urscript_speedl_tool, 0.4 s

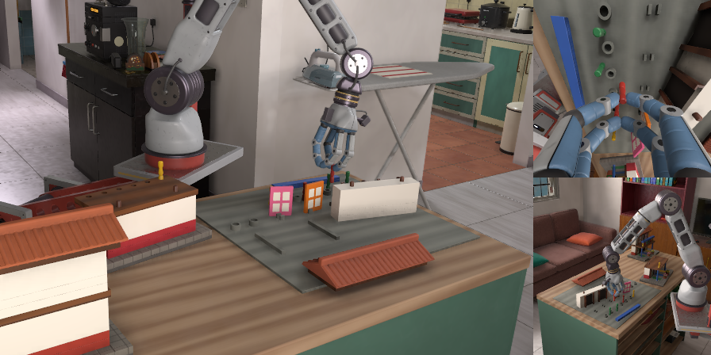R 175 505 1533, -21 97 -14, 56 0 -83, 6, tips 19 -9 146, 18 12 146, -18 4 144, -18 -8 144. Base. Camera 603, 2 34 94, 100 -5 0

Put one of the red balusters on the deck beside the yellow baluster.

speedl(in_tool([-0.222, 0.001, -0.030, 0.01, 0.01, 0.03]), a=5)
rq_move(255)
set_thumb([0.000, 0.000, 0.000])
set_index([0.000, 0.000, 0.000])
set_middle([0.000, 0.000, 0.000])
set_ring([0.000, 0.000, 0.000])
set_base([0.000, 0.000, 0.000])
